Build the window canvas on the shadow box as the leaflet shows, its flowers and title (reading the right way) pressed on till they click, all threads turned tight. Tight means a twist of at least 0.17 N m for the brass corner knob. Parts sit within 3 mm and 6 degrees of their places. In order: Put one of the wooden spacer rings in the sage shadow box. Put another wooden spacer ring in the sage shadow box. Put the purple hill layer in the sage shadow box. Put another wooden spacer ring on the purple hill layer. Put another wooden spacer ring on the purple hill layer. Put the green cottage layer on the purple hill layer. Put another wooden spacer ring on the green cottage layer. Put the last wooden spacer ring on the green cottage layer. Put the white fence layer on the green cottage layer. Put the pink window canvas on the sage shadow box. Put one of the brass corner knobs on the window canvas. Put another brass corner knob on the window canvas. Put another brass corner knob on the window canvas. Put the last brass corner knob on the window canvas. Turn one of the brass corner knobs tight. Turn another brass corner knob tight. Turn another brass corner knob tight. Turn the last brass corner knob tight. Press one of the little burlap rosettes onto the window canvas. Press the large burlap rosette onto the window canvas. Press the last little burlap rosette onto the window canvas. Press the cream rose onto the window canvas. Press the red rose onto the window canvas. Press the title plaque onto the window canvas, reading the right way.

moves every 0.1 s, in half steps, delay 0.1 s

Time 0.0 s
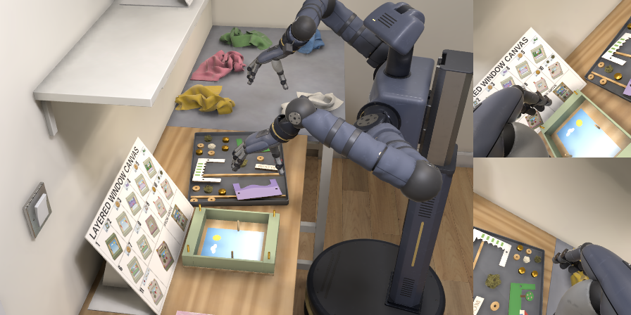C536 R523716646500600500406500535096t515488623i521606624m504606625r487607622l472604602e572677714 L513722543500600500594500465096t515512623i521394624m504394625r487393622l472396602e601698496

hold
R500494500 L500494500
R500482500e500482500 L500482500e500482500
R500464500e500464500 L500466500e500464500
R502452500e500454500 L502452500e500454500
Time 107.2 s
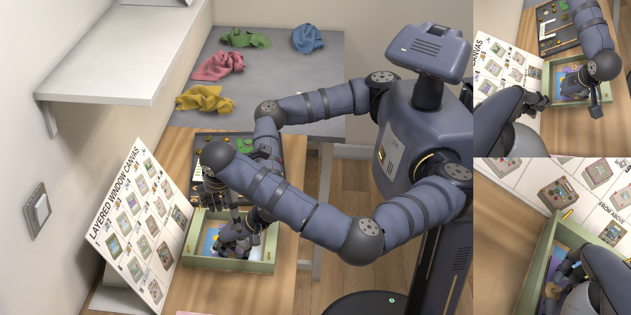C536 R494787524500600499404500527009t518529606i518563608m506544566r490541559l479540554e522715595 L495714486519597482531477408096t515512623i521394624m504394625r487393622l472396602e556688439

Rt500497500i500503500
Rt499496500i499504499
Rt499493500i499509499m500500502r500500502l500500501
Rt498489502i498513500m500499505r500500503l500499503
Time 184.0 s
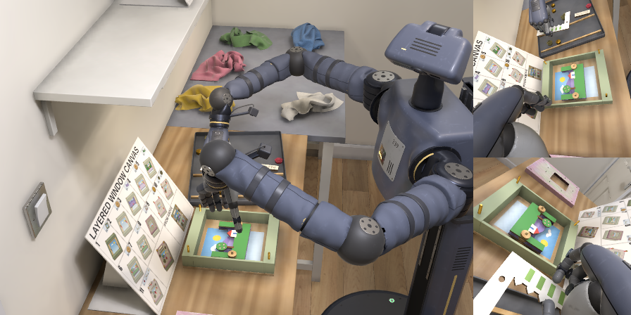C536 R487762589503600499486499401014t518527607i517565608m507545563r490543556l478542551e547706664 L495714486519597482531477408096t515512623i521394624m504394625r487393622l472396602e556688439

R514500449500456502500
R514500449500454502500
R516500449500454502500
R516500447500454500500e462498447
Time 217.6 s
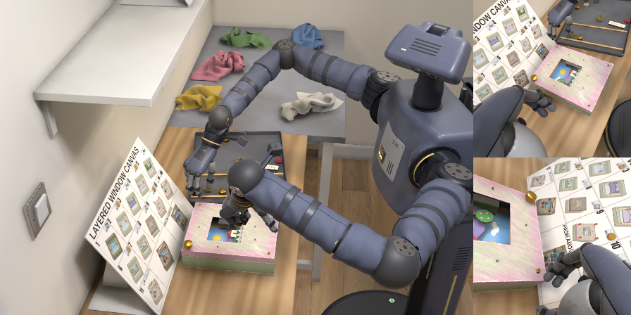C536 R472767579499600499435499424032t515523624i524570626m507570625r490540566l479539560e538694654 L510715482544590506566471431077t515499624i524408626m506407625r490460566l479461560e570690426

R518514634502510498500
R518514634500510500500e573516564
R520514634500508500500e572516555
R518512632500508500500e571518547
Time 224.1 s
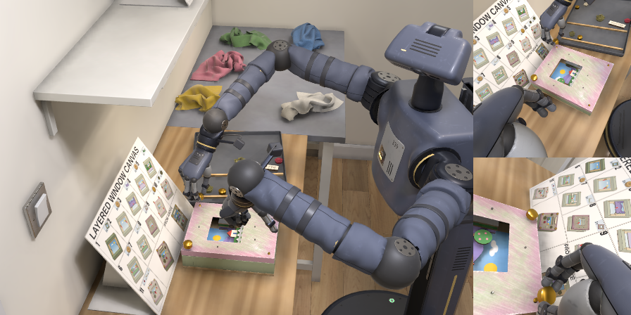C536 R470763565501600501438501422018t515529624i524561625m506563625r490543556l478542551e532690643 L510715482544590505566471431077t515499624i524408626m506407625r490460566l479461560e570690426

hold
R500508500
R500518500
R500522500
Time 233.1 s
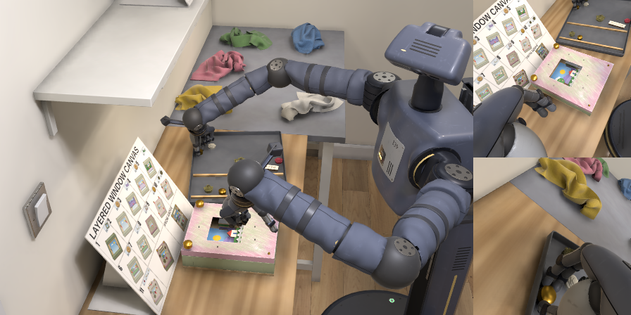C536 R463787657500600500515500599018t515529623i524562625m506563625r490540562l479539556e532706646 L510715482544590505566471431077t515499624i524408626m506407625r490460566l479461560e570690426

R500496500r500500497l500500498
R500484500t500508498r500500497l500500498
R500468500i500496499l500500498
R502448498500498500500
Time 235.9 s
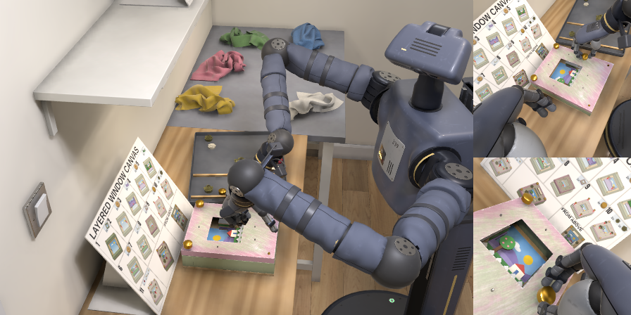C536 R503766554500600500402500482018t515529624i524561625m506562625r490543556l478542551e529685635 L510715482544590505566471431077t515499624i524408626m506407625r490460566l479461560e570690426

R537494406498450500500t501514496e486494449
R537492406498450500500t501512496e488492447
R539492407498450500500t501512497
R537492408500450500500
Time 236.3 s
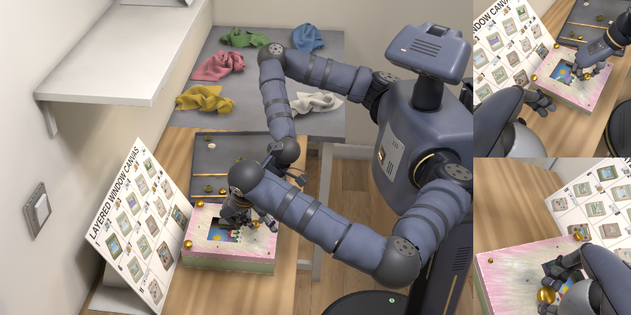C536 R511764534500600500415500447018t515529624i524561625m507562626r490543556l478542551e525683623 L510715482544590505566471431077t515499624i524408626m506407625r490460566l479461560e570690426

R534494414500454500500
R527494430498462500500e496494452
R522496451498474500500
R510498477498486500500
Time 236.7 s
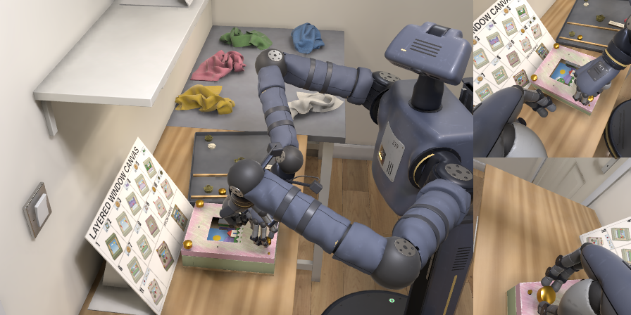C536 R518763517500600500435500424018t515529624i524561625m507562626r490543556l478542551e523682611 L510715482544590505566471431077t515499624i524408626m506407625r490460566l479461560e570690426

R502500494t501511497
Rt501508498i499496499m500495498
hold
hold
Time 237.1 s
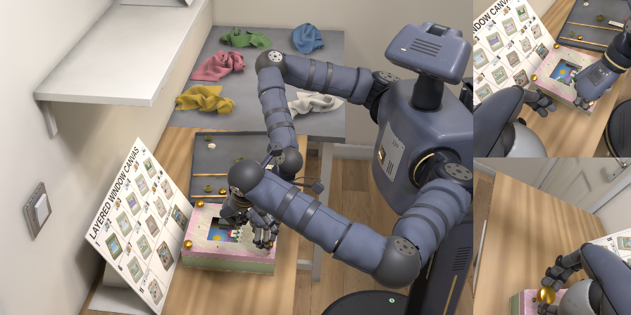C536 R518763516500600499438499421018t515529624i524561625m507562626r490543556l478542551e523682609 L510715482544590505566471431077t515499624i524408626m506407625r490460566l479461560e570690426

hold
R502508500
R502516500
R500522500
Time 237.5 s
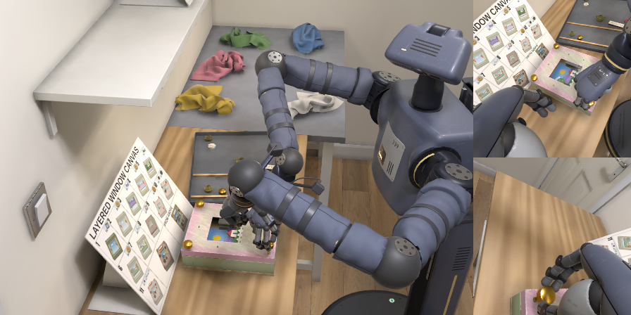C536 R519764515500600499438499421018t515529624i524561626m507562626r490543556l478542551e523683609 L510715482544590505566471431077t515499624i524408626m506407625r490460566l479461560e570690426

R500520500
R500516500
R500512500
R500510500
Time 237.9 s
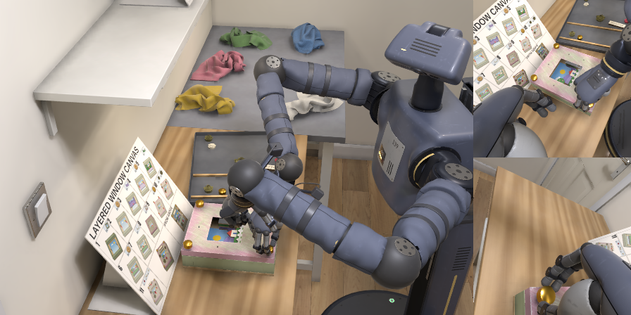C536 R519768515500600499438499421018t515529624i524561626m507562626r490543556l478542551e522686608 L510715482544590505566471431077t515499624i524408626m506407625r490460566l479461560e570690426

R500506500500504500500
R500502500500530500500e499504480
R498500500500556500500
R498500498502568500500
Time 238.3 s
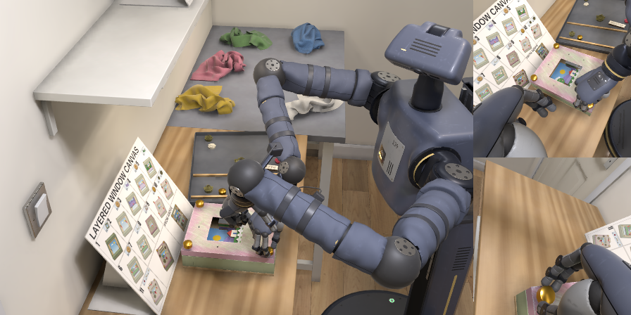C536 R519770515500600499428500431019t515529624i524562626m507562626r490543556l478542551e522688607 L510715482544590505566471431077t515499624i524408626m506407625r490460566l479461560e570690426

R500500498502570500500
R502500500500572500500t500511497i499495498e502512440
R502500502500572500500t501512497
R502500502502572500500t501514496i499494498m499494497
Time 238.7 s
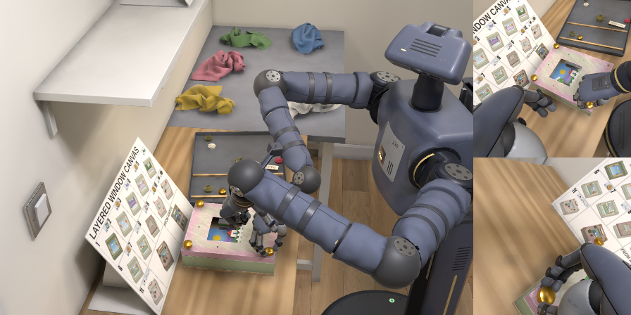C536 R519770515500600499403500476018t514528624i524561625m507562625r490543556l478542551e522691596 L510715482544590505566471431077t515499624i524408626m506407625r490460566l479461560e570690426

R502500504502570500500t502514496
R500500502500570500500t501510498i499495499m500495498e505562458
R500500502500566500500e507584464
R500500502502542500500e505562480
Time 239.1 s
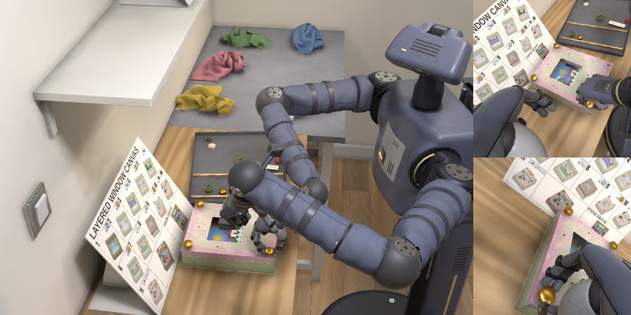C536 R519770515500600499404500528018t514529624i524561625m507562625r490543556l478542551e523699585 L510715482544590505566471431077t515499624i524408626m506407625r490460566l479461560e570690426

Rt502512497
Rt502513496i498494498m499494498
Rt502511497i498495498m499495498
Rt502509498m499496499
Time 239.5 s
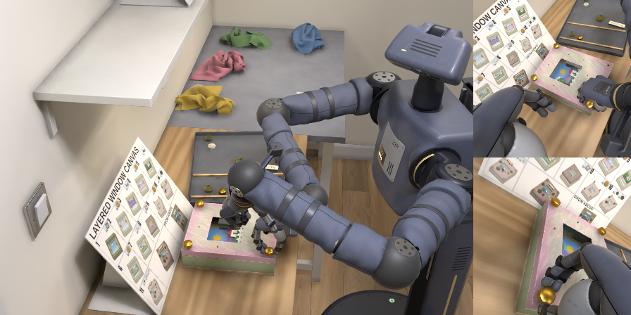C536 R519770515500600500408500539018t515529624i524561626m507562625r490543556l478542551e524707582 L510715482544590505566471431077t515499624i524408626m506407625r490460566l479461560e570690426

hold
Rt500505499i500497499m500498499
Rt500501500i501500500m501500500
Rt500499500i500502500m500502500
Rt500498500i500503500m500503500
Rt500497500i499504500m500504500
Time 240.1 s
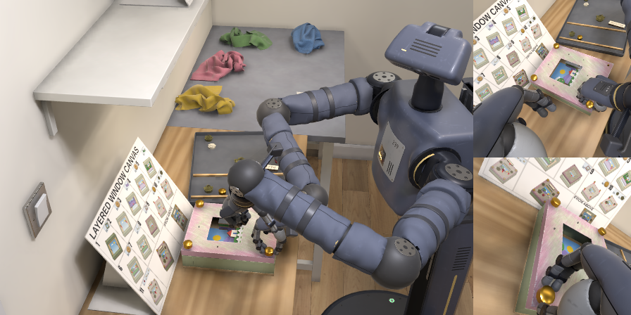C536 R519770516500600500408499539021t515527625i524563625m506563625r490543556l478542551e524706582 L510715482544590505566471431077t515499624i524408626m506407625r490460566l479461560e570690426

Rt500495500i500507500m500506500r500499502l500499501
Rt500497500m500505500r500496504l501497503
Rr500499505l500498505
Rr500499503
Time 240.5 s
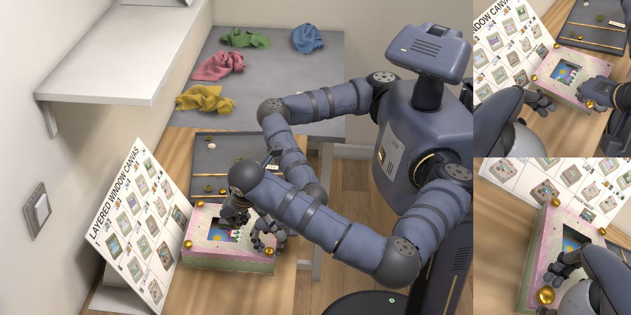C536 R519770516500600500408500539032t515523625i524570625m506570625r490541558l479539553e524706582 L510715482544590505566471431077t515499624i524408626m506407625r490460566l479461560e570690426

Rr500501505l500500502
R500494500l501500502
R500484500e500506502
R500472500r500500502l500500502
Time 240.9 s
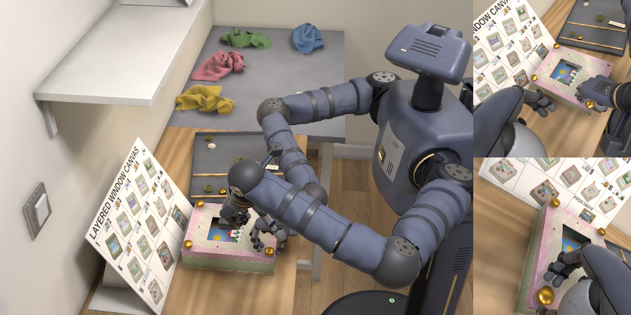C536 R518769516500600500408499539033t515523625i524571625m506570625r490541564l479539557e524706582 L510715482544590505566471431077t515499624i524408626m506407625r490460566l479461560e570690426

R500460502l500500502
R497462508500492500500r500499501
R495480516500480500500r500499501l500500502
R490496527500466500500
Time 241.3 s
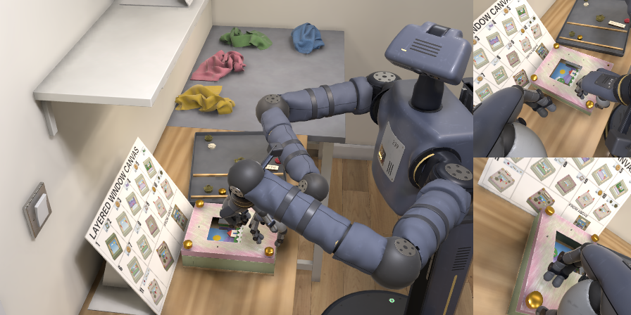C536 R518762517500600500406499535033t515523625i524571625m506570625r490541565l479539559e523704584 L510715482544590506566471431077t515499624i524408626m506407625r490460566l479461560e570690426

R483502541500450500500
R480504551498438500500
R478504557498434500500
R478502557500432500500
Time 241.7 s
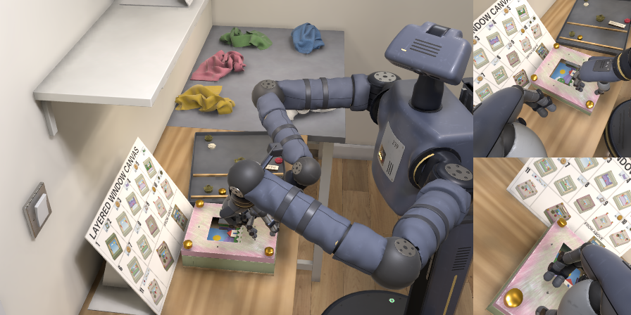C536 R515762525500600500400500497033t515523625i524571625m506570625r490540566l478539560e521702601 L510715482544590506566471431077t515499624i524408626m506407625r490460566l479461560e570690426

R478502557500430500500
R478504555500430500500
R478504557500432500500
R480504557500432498500e538486603
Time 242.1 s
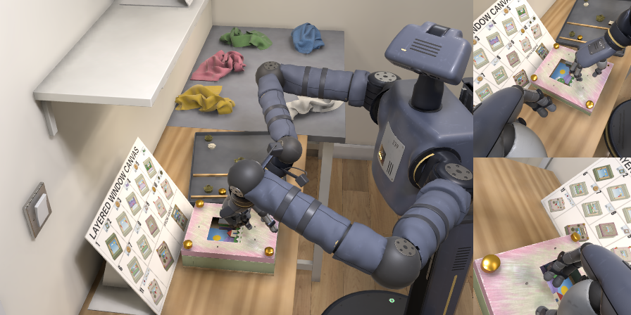C536 R510763537500600500414500449033t515523625i524571625m506570625r490540566l478539560e524700627 L510715482544590506567471431077t515499624i524408626m506407625r490460566l479461560e570690426

R478504557500430498500e540480587
R478504553500434500500e535480567
R478504549498440500500
R481502545500444500500
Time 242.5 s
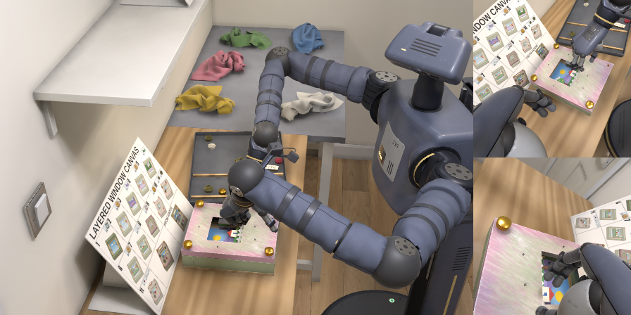C536 R506764549500600500449500414033t515523625i524571625m506570625r490540566l478539560e532697645 L510715482544590505566471431077t515499624i524408626m506407625r490460566l479461560e570690426

R481502543500444500500
R481504543500444500500e511516517
R480504547500442500500e509526515
R480504551500436500500e504532506
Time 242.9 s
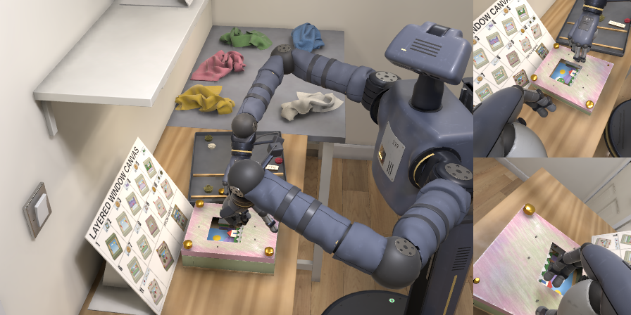C536 R502765558500600500487500401033t515523625i524571625m506570625r490540566l478539560e536698652 L510715482544590505567471431077t515499624i524408626m506407625r490460566l479461560e570690426

R480504555500430500500e496532496
R480504555500428500500e489528483
R478504553500430500500e482522473
R478504553500430500500e480510468
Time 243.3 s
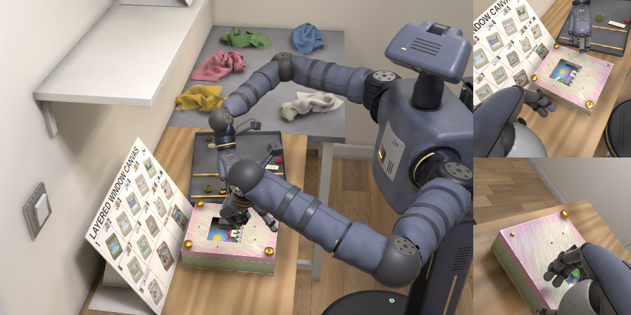C536 R497765570500600499536499407033t515523625i524571625m506570625r490540566l478539560e536704651 L510715482544590505566471431077t515499624i524408626m506407625r490460566l479461560e570689426

R478504555502430500500e477508462
R478502555502430500500e473504456
R478504555502430500500e477500456
R478504555502430500500e477498454
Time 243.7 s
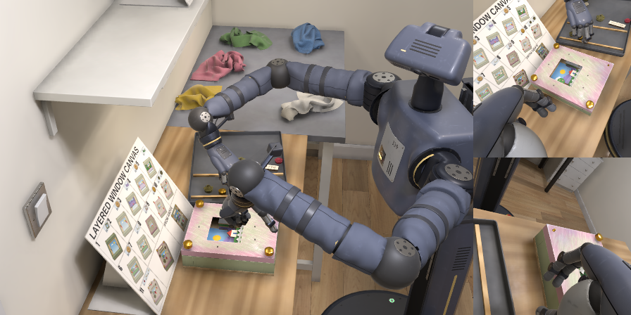C536 R493766581500600499577499436033t515523625i524571625m506570625r490540566l478539560e531706644 L510715482544590505567471431077t515499624i524408626m506407625r490460566l479461560e570690426

R478504555504428500500e477496452
R478506555504428500500e481498456
R478506553504434502500e486496467
R480506549504440502500e488494473
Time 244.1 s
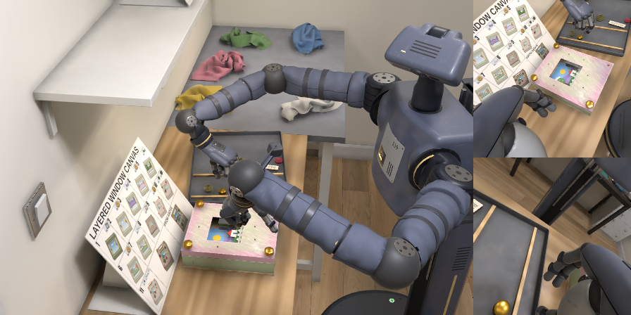C536 R488767593501600499598499481033t515523625i524571625m506570625r490540566l478539560e527706636 L510715482544590505567471431077t515499624i524408626m506407625r490460566l479461560e570690426

R485522537504452502500e494500479
R490550523502470502500
R495566512502486500500
R498568504502494500500
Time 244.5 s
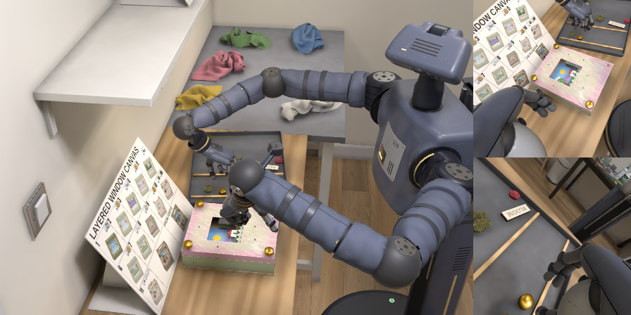C536 R486774600501600499599500510033t515523625i524571625m506570625r490540566l478539560e526707632 L510715482544590505566471431077t515499624i524408626m506407625r490460566l479461560e570690426

R498548500
R500522500
hold
hold
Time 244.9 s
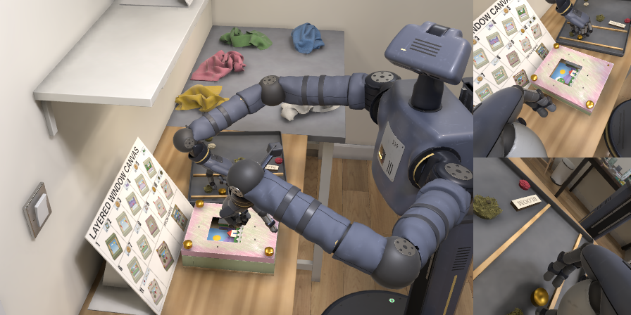C536 R485783600501600500599499512033t515523625i524571625m506570625r490540566l478539560e525713629 L510715482544590505566471431077t515499624i524408626m506407625r490460566l479461560e570690426

hold
R498506502
R498512502
R500516500
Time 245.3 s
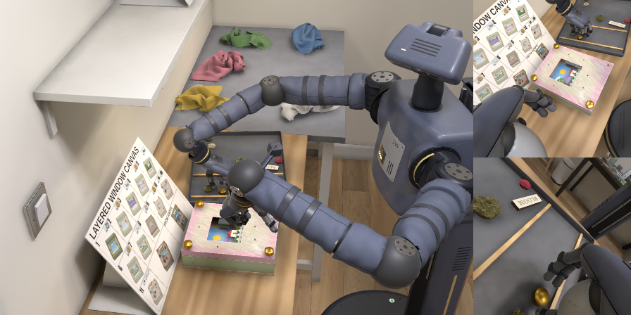C536 R485783600500600500599500512033t515523625i524571625m506570625r490540566l478539560e525713629 L510715482544590505566471431077t515499624i524408626m506407625r490460566l479461560e570690426

R500516500
R500514500
R500510500
R500506500
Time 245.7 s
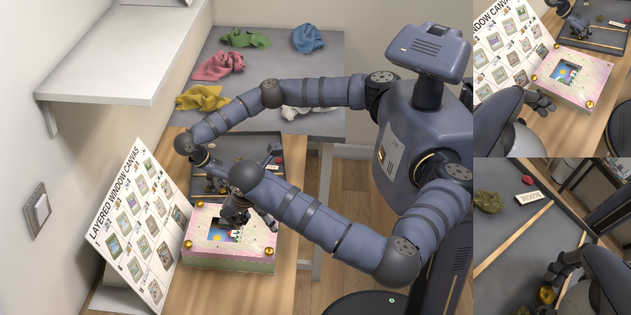C536 R485787600500600500599500512033t515523625i524571625m506570625r490540566l478539560e525715628 L510715482544590505566471431077t515499624i524408626m506407625r490460566l479461560e570690426

hold
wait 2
Rt500506500i500495500m500495500
hold
Rt500506500i500495500m500495500
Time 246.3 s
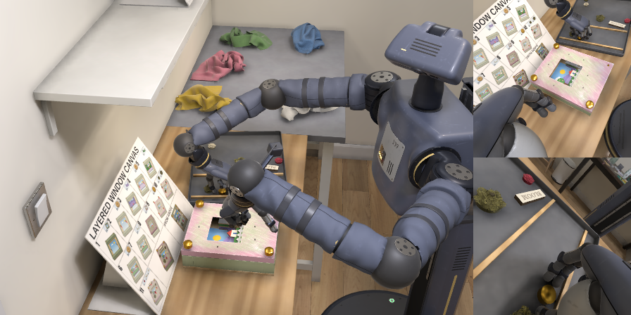C536 R485787600500600500599500512031t515524625i524570625m506569625r490540566l478539560e525715627 L510715482544590505566471431077t515499624i524408626m506407625r490460566l479461560e570690426

Rt500505500i500495500m500495500
Rt500505499i499498499m500498499l501500499
Rt501509497i499496499m500496498r500500497l501500497
Rt501512496i499496498m500495497
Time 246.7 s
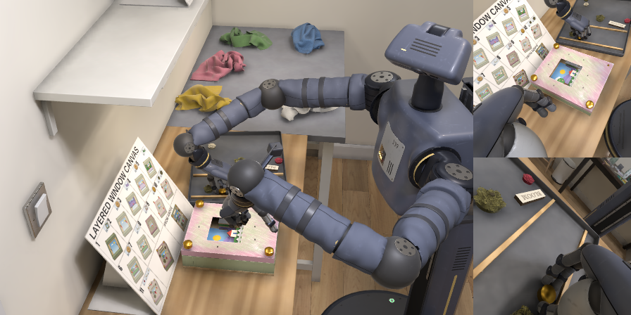C536 R485787600500600500599500512020t515529625i524564625m506564626r490540566l479539560e525715627 L510715482544590505566471431077t515499624i524408626m506407625r490460566l479461560e570690426

Ri499495499r500500497l501500497
Ri499494498m500494498r500500497l501500497
hold
Rr500500497l500500498
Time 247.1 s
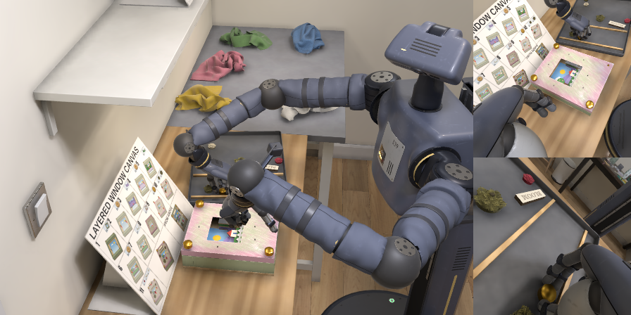C536 R485787600500600500599500512018t515531624i523564625m506564625r490540562l479539556e525715627 L510715482544590505566471431077t515499624i524408626m506407625r490460566l479461560e570690426

Rr500500497l500500498
Rt500509498i500496499m499495499l500500498
R500492500r499501498l500501498
R500478500r499501498
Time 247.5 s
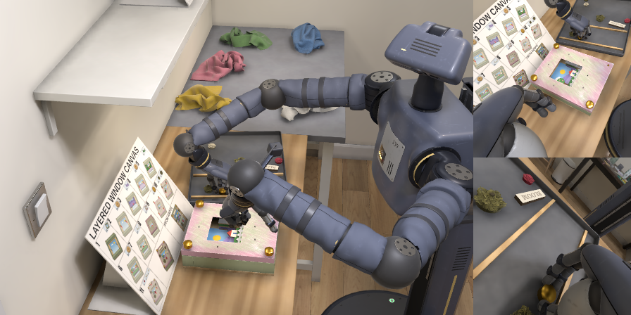C536 R485787600500600500599500512018t515530624i524564625m506564625r491540559l479539553e525715627 L510715482544590505566471431077t515499624i524408626m506407625r490460566l479461560e570690426

R504470496e499478510
R513470489
R528470472r500501499l500501499
R548470451
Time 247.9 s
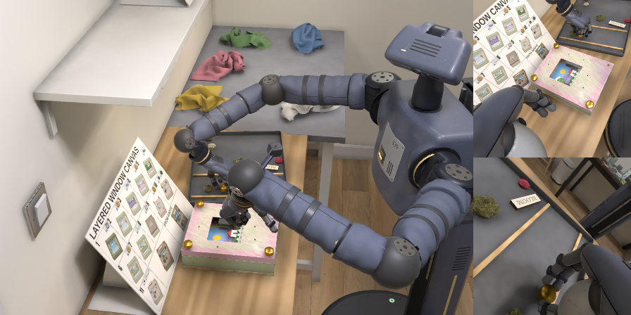C536 R486782599500600500599500512018t515530624i524564625m506564625r490541557l479540552e525712629 L510715482544590505566471431077t515499624i524408626m506407625r490460566l479461560e570690426

R565468433
R578464420r500502499l500501500e501482508
R585460412500502500500t500511497i499495499m500494497e498478500
R587458408t501512497i499494499m500493497e495484490
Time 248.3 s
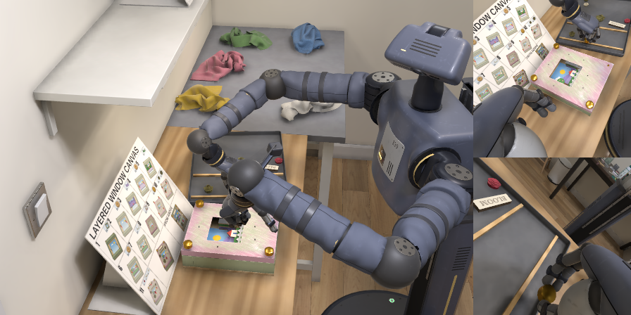C536 R499775586500600500599500512018t515530624i524564625m506564625r490542556l478541551e526709633 L510715482544590505566471431077t515499624i524408626m506407625r490460566l479461560e570690426

R587460410t501513496e493490481
R583462414e488488467
R572468425i499494498e489488465
R554476442
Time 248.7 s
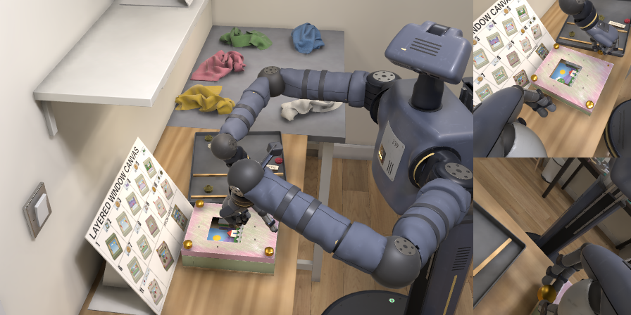C536 R517767567499600501599501512018t515531624i524563625m506563625r490543556l478542551e525705629 L510715482544590505566471431077t515499624i524408626m506407625r490460566l479461560e570689426

R533484464
R515494485t500510497i499495499m500495498
Rt500508498i499496499
hold
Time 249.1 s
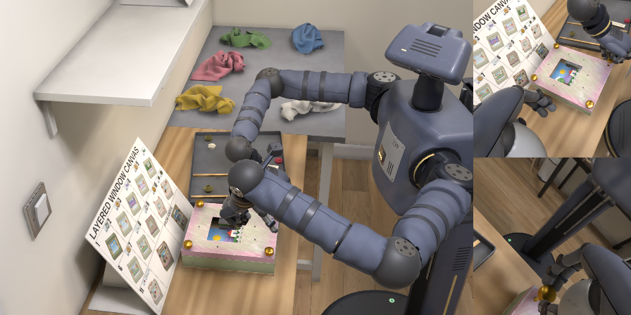C536 R525763559500600501599500511018t515531624i524563625m506563625r490543556l478542551e523704625 L510715482544590506566471431077t515499624i524408626m506407625r490460566l479461560e570690426

hold
R498508500
R498516500
R498522500
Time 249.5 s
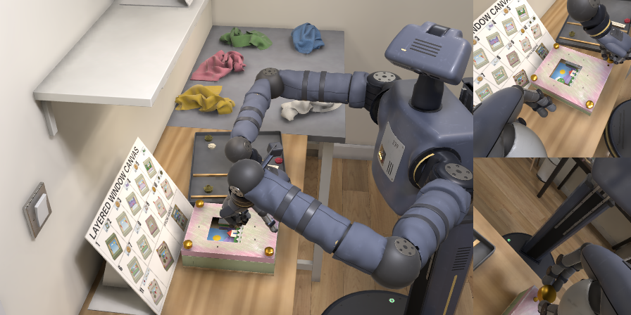C536 R524764559500600500599500511018t515530624i524563625m506563625r490543556l478542551e523705625 L510715482544590505566471431077t515499624i524408626m506407625r490460566l479461560e570690426

R498522500
R500518498
R502512498
R502508500
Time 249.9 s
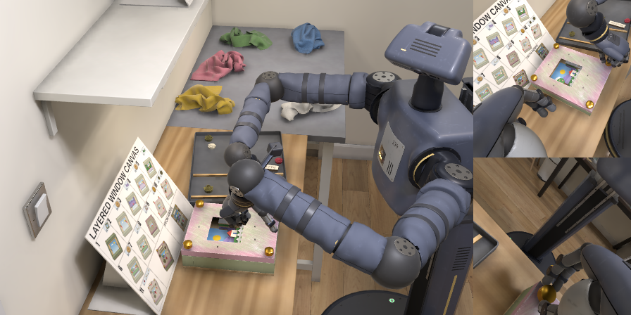C536 R524768558500600500599500511018t515530624i524563625m506563625r490543556l478542551e523707624 L510715482544590505566471431077t515499624i524408626m506407625r490460566l479461560e570690426

R500506502500504500500
R498502502500526500500
R498500502500552500500e511498541
R498500500500566500500
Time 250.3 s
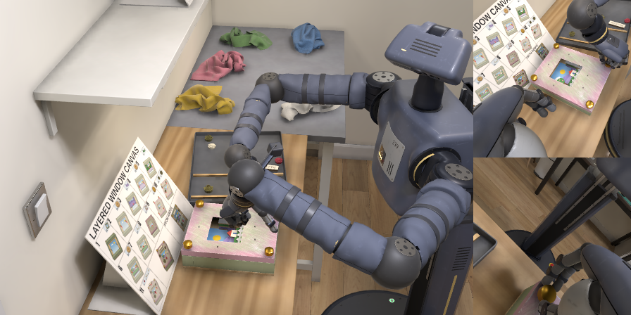C536 R524770558500600500600500504018t515530624i524563625m506563625r490543556l478542551e524708626 L510715482544590506566471431077t515499624i524408626m506407625r490460566l479461560e570690426

R500500500500568500500t500511497i499495498
R502498500498568500500t500512496i499494498m500493497e524498560
R502500500498568500500t500508498i499496499m501495498
R502500502500568500500
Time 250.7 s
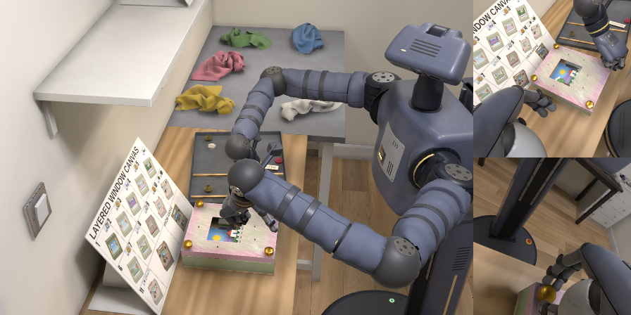C536 R524770558500600501590500457018t514530624i524563625m506564625r490543556l478542551e528708637 L510715482544590505566471431077t515499624i524408626m506407625r490460566l479461560e570690426

R502498502500568500500t501510497i499495499m500495498
R500500502500568500500t502511497e530490552
R500500500500568500500t503513497m499493498
R500498500500568502500i499494498m500493497
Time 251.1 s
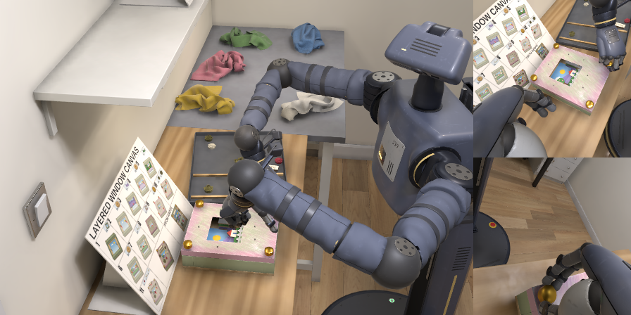C536 R525770559501600501558500418018t513530624i524563625m506564625r490543556l478542551e534707649 L510715482544590506566471431077t515499624i524408626m506407625r490460566l479461560e570689426

R500500500498566502500e525478536
R500500500498566500500t502513496
R500500500500564500500
R500500500500540500500
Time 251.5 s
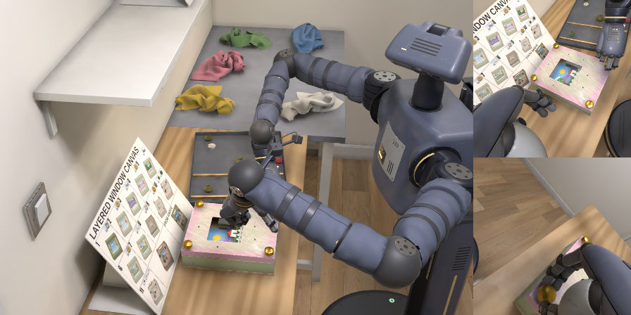C536 R525770558500600500512500401018t514530624i524563625m507564625r490543556l478542551e539703656 L510715482544590505566471431077t515499624i524408626m506407625r490460566l479461560e570690426

R500498500500514500500
hold
hold
Rt502510498i499495499m499495499
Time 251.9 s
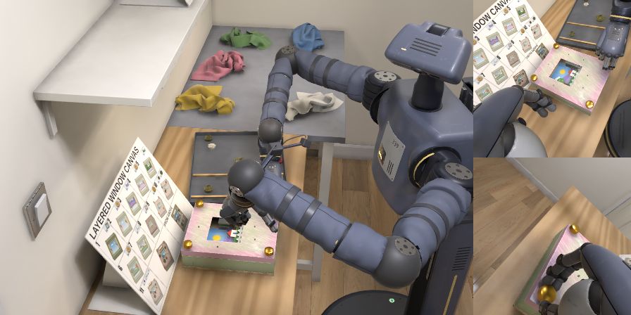C536 R525770558500600500495500400018t514531624i524563625m507564625r490543556l478542551e541702658 L510715482544590505566471431077t515499624i524408626m506407625r490460566l479461560e570689426

Rt501503499i500498499m500498499
R500500500t500499500i500501500m500501500
Rt500498500i500502500m500502500
Rt500497500i500503500m500503500
Rt500497500i500504500m500504500
Rt500497500i500503500m500502500
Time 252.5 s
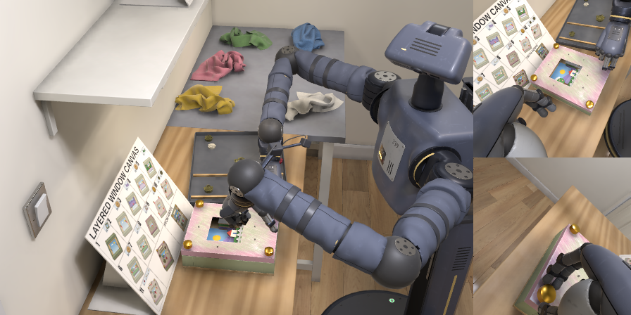C536 R525770558500600500495500400024t514527624i524566625m506567625r490543556l478542551e541702658 L510715482544590505566471431077t515499624i524408626m506407625r490460566l479461560e570689426

Rm500501500r500499502l500500503
R500498500t501498500i500501500m500501500r500498506l501498505
R500488500t501499500r500499504l501497504
R502478500r500499506l501498504
